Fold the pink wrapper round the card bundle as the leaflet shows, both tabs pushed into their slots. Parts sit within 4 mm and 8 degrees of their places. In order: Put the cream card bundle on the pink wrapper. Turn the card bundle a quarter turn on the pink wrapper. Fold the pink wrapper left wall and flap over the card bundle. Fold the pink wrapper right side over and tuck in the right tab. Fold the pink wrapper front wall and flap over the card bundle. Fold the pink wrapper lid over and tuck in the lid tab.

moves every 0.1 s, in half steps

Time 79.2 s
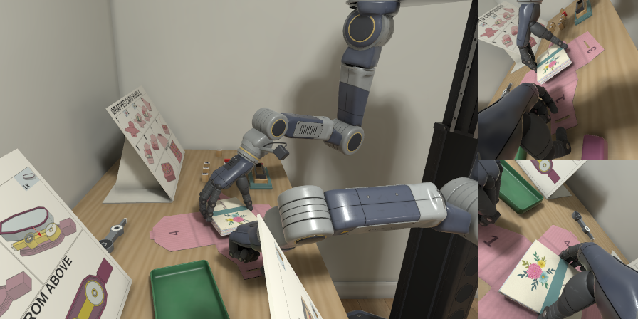C520 R495595426500600500409500458096t515489623i521601625m504601625r487601622l472597606e579562483 L510600380494599510547511413014t518474606i518433608m506456575r490460566l478461559e596559366

R503500500500524500500t499521504
R502498501500516500500
R502498501
hold
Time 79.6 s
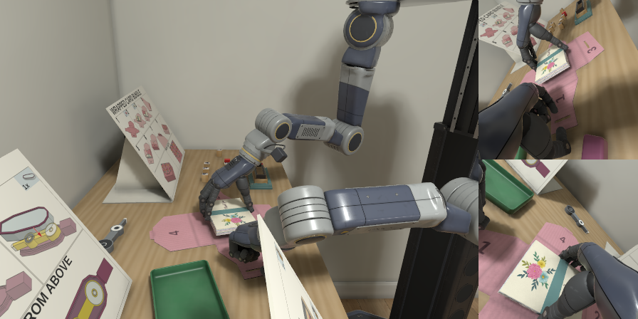C520 R495595426500600500405500469096t515489623i521601625m504601626r487601621l472597606e578562483 L510600380494599510547511413014t518474606i518433608m506456575r490460566l478461559e596559366

hold
hold
R502506501
R503514503
R504516501
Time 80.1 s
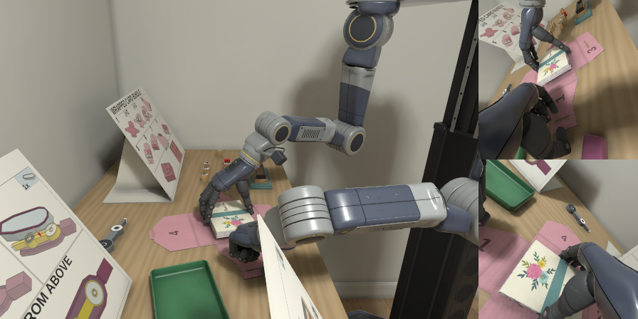C520 R495597426500600500405500469096t515489623i521601625m504601626r487601621l472597606e580562482 L510600380494599510547511413014t518474606i518433608m506456575r490460566l478461559e596559366

R503514500
R502510501
R502506501t500516504i500491502m500496501
Rt500505501i500497500m500499500r500499500
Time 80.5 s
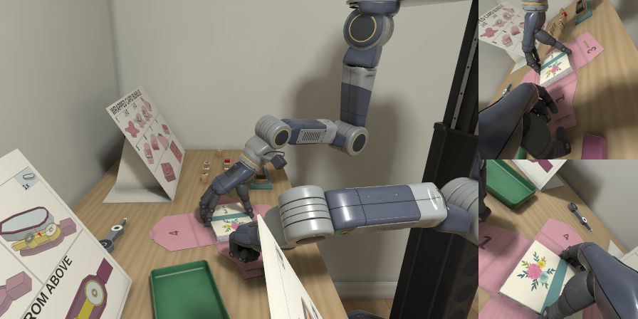C520 R495599426500600500405500469096t515488623i521601625m504601626r487601621l472597606e581562481 L510600380494599510547511413014t518474606i518433608m506456575r490460566l478461559e596559366

Rt500499500i500501500m500501500r500501500l500501500
Rt500499500m500502500r500503500l500502499
Rt500498499i500503500m500504500l500503499
Rt500497498i500503499m500505499r500504500l500504498
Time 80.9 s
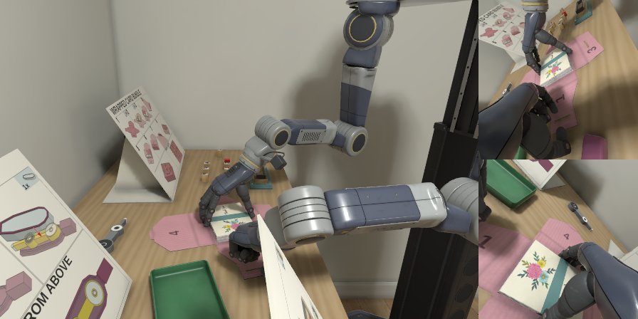C520 R495599426500600500405500469096t515486622i521604625m504604626r487604621l472598606e581562481 L510600380494599510547511413014t518474606i518433608m506456575r490460566l478461559e596559366

Rt500491495i500510495m500508496r500509497l500511493
Rt500495498m500507497l500508495
Rt500498499i500509495l500507495
Rt502502500m500502499l500504497
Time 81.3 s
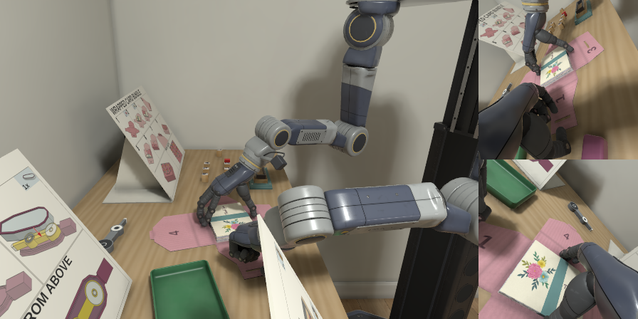C520 R495599426500600500405500469096t515481620i521609623m504612623r487612619l472607600e581562481 L510600380494599510547511413014t518474606i518433608m506456575r490460566l478461559e596559366

Rt501501500
Rt501500500
Ri500504498
R502486501t499500500
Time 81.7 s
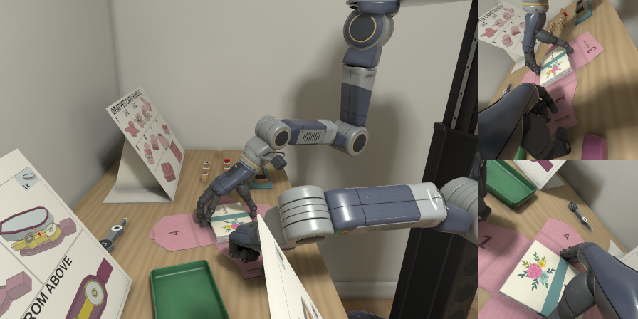C520 R495599426500600500405500469096t516482620i521611622m504612622r487612618l472610598e581562481 L510600380494599510547511413014t518474606i518433608m506456575r490460566l478461559e596559366

R502470501t499497498i500504497m500503498r500503498l500503498e476498519
R503450500i500504497
R502440501i500504497
R503458500i500504497
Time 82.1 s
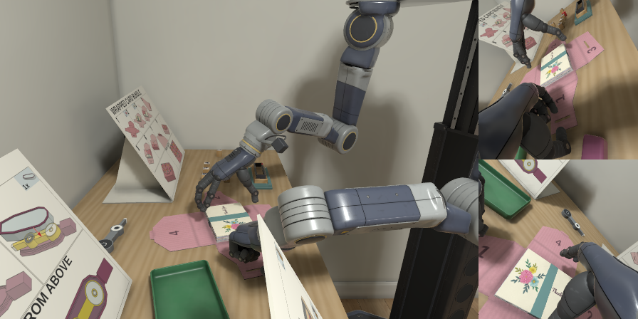C520 R495588426500600500405500469096t515479618i521611622m504615620r487615617l472612596e575562485 L510600380494599510547511413014t518474606i518433608m506456575r490460566l478461559e596559366

R503486500i501504497
Ri501504497
Ri500504497
Ri500504497
Ri500504497
Ri500504497
R500500503i500504497
Ri500504497
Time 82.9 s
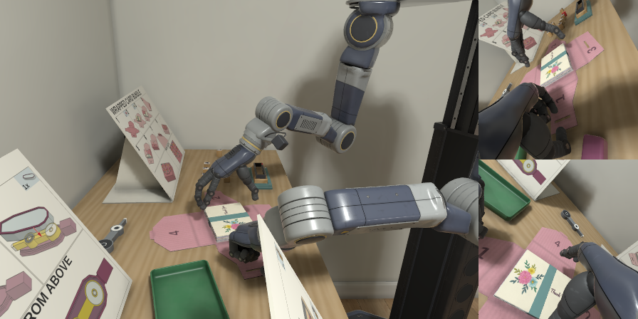C520 R494588426500600500405500469096t515479618i520611622m504615620r487615617l472612596e574561485 L510600380494599510547511413014t518474606i518433608m506456575r490460566l478461559e596559366

Ri501504497
Ri501504497
Ri501504497
Ri500504497m500499500
Rt500502502i498501499m500483502r500491502l500498501
Rt500505504i496498501m500453492r500461501l500483508
Rt500509505i495496501m502435467r502434479l505444504
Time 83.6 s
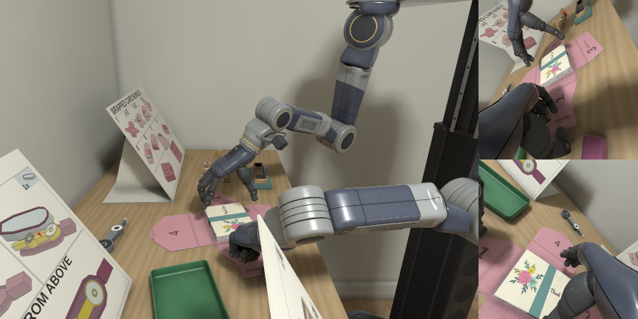C520 R494588426500600500405500469096t515481620i518609623m504581618r487590619l472602602e574562485 L510600380494599510547511413014t518474606i518433608m506456575r490460566l478461559e596559366

Ri496497501m502451457r503438453l507430477
Rm502476463r500464454l506449456
Rr500490473l502481463
Rr501499490l500498482
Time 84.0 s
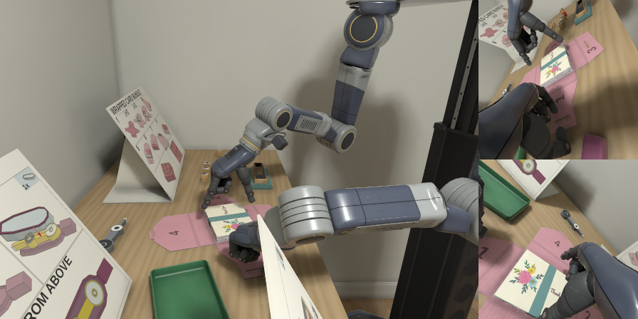C520 R494588426500600500405500469073t515488623i515606623m506544576r489540572l478539566e574562485 L510600380494599510547511413014t518474606i518433608m506456575r490460566l478461559e596559366

Rr501499496l501500498
R502498504500496500500t500508501i500492502r501501496l501500496
R499498510500488500500t500511501i500488502
R496500517500478500500t500512501i500488501 L500500500
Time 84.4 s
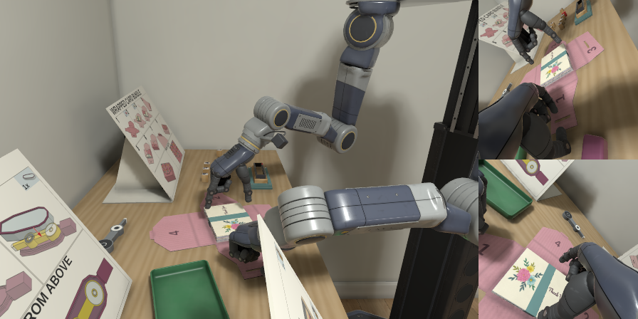C520 R494588427500600500407500463058t515497624i515596626m506544574r490540566l479539560e575562486 L510600380494599510547511413014t518474606i518433608m506456575r490460566l478461559e596559366

R493502526500470500500t500511498i500488495
R494502529500464500500t500511491i500489489
R492500530500464500500t500513484i501487483e489494528 L502502501
R492500530500464500500t500510485i501490487e480490536
